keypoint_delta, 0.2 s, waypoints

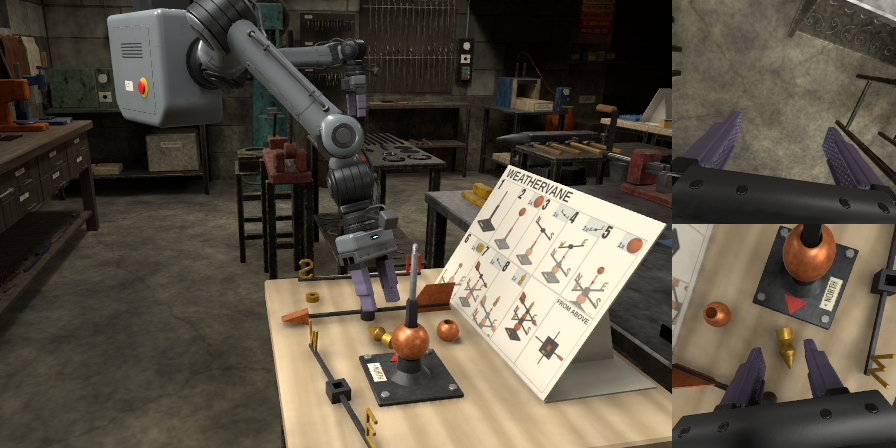R 79 400 837, 25 92 -30, -76 0 -65, 46. L 72 185 1871, 7 100 -3, 28 -5 -96, 94. Base. Camera 480, 0 30 95, 100 -1 0

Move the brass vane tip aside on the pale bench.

R500503499 L500500500 B500500500
